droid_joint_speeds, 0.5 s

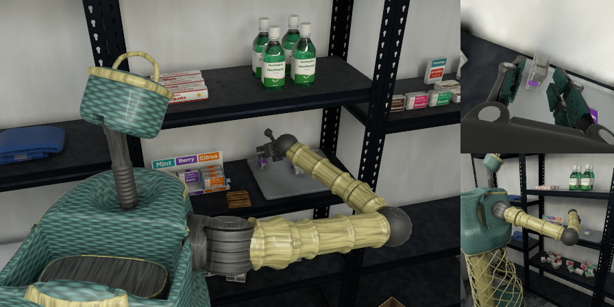R joints 61 62 118 111 -123 -45 27, 851 -276 107, 74 36 -57, 44 -90 0, 47. Torso joints 737. Base. Camera -702 -350 1046, 85 12 -52, 13 -99 -3

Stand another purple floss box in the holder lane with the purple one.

[-0.02, -0.04, -0.04, -0.07, -0.04, 0.06, -0.01, 0.58, 0.000, 0.000, 0.000, 0.000]
